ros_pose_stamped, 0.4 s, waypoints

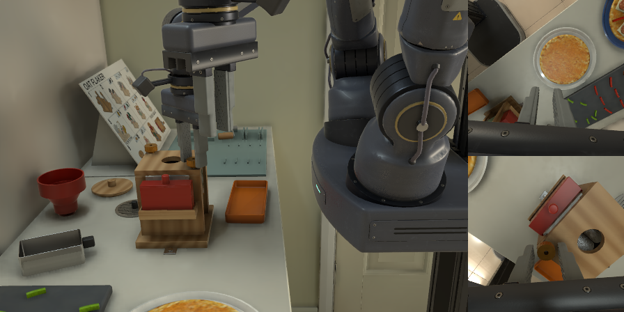R 408 104 1008, 1 0 -100, 71 -70 0, 33. L 341 350 1142, 0 0 -100, 64 77 0, 19. Base. Camera 288 909 1304, 5 -94 -34, -100 -4 -4
right_pose: {position: {x: 0.4077, y: 0.1043, z: 1.0083}, orientation: {x: 0.923, y: 0.385, z: 0.003, w: 0.001}}
right_gripper: {position: 0.0325}
left_pose: {position: {x: 0.3405, y: 0.3496, z: 1.1418}, orientation: {x: -0.337, y: -0.941, z: -0.001, w: 0.001}}
left_gripper: {position: 0.0189}
base: {forward: 0.0000, left: 0.0000, turn_left: 0.000}

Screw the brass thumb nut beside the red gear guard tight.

right_pose: {position: {x: 0.4081, y: 0.1040, z: 1.0081}, orientation: {x: 0.852, y: 0.523, z: 0.002, w: 0.001}}
left_pose: {position: {x: 0.3407, y: 0.3488, z: 1.1421}, orientation: {x: -0.337, y: -0.941, z: -0.002, w: 0.001}}
base: {forward: -0.0004, left: 0.0003, turn_left: 0.000}
